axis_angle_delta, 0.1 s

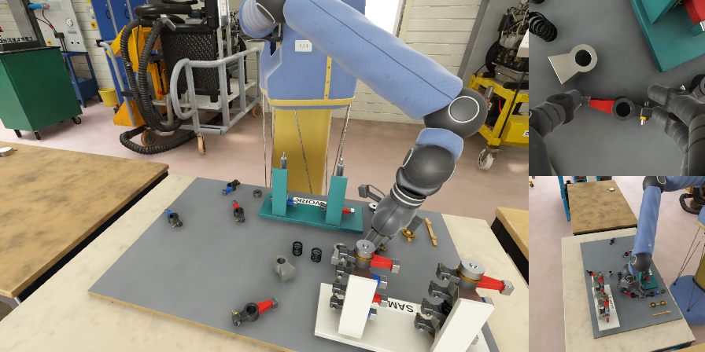R 866 35 38, -20 -15 -97, -71 70 4, 84, tips 0 -55 177, 15 48 178, -15 56 178. Base. Camera 1342 -215 525, -86 0 -51, 1 100 -1

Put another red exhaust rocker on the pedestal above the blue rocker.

position: 0.0 0.0 0.0; rotation: 0.61 0.78 0.13 0.1; gripper: 6.6; thumb: 0.0 1.6 -0.2; index: 0.0 -0.7 -0.1; middle: 0.0 -1.8 -0.1
base: 0.0 0.0 0.0
